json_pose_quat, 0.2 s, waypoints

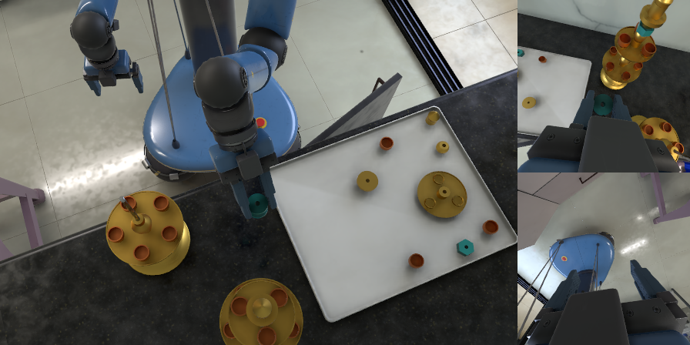R 240 -220 -1, 0 0 -100, 0 -100 0, 94. L 652 94 263, 61 20 -77, 32 -95 0, 35. Base. Camera 910 74 1062, -37 3 -93, 8 100 0
{"right": {"position": [0.240, -0.220, -0.001], "rotation": [0.000, 1.000, 0.000, 0.000], "gripper": 0.094}, "left": {"position": [0.652, 0.094, 0.263], "rotation": [0.054, -0.928, -0.151, -0.337], "gripper": 0.035}, "base": [0.000, 0.000, 0.000]}

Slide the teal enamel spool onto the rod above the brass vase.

{"left": {"position": [0.650, 0.047, 0.287], "rotation": [0.053, -0.928, -0.151, -0.337], "gripper": 0.026}}
